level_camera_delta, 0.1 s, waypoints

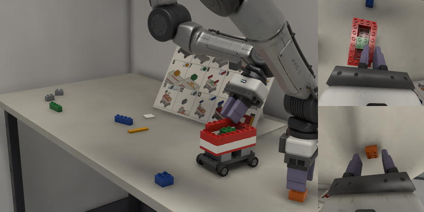R 306 443 914, 0 100 0, -51 0 -86, 52. L 182 365 1118, -55 75 -36, -55 0 84, 14. Base. Camera 488, 0 29 96, 100 0 0

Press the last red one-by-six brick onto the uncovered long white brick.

R500499500500499500500 L501504500499500502486 B500500500
